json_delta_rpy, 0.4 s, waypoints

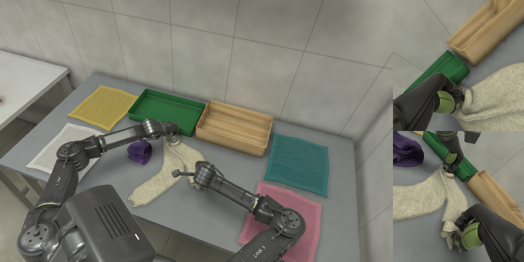R 502 -75 16, 0 1 -100, 97 25 0, 12, tips 15 30 124, 21 57 125, 4 58 125, -13 52 122, -27 58 109. L 666 110 18, 9 -2 -100, -97 21 -10, 0, tips 13 -48 121, 22 -49 125, 3 -50 125, -12 -47 122, -28 -49 109. Base. Camera -68 -221 972, 64 19 -74, 31 -95 3

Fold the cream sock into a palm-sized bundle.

{"right": {"position": {"x": -0.6, "y": -0.6, "z": -3.4}, "rotation": {"roll": -0.1, "pitch": 0.1, "yaw": 0.0}, "grip": 0.00, "thumb": {"thumb_x": 0.0, "thumb_y": 9.7, "thumb_z": -0.4}, "index": {"index_x": 0.0, "index_y": -8.2, "index_z": -0.4}, "middle": {"middle_x": 0.0, "middle_y": -7.5, "middle_z": 0.2}, "ring": {"ring_x": 0.0, "ring_y": -5.0, "ring_z": 0.0}, "little": {"little_x": -0.4, "little_y": -8.1, "little_z": 0.0}}, "left": {"position": {"x": -0.5, "y": 0.3, "z": -1.6}, "rotation": {"roll": 0.2, "pitch": 0.2, "yaw": -0.2}, "thumb": {"thumb_x": 5.9, "thumb_y": -24.2, "thumb_z": -13.6}, "index": {"index_x": -3.0, "index_y": 17.3, "index_z": -8.6}, "middle": {"middle_x": 1.4, "middle_y": 8.8, "middle_z": -4.8}, "ring": {"ring_x": 0.0, "ring_y": 0.1, "ring_z": 0.0}, "little": {"little_x": 0.1, "little_y": 0.0, "little_z": 0.0}}, "base": {"forward": 0.0, "left": 0.2, "turn_left": 0.0}}
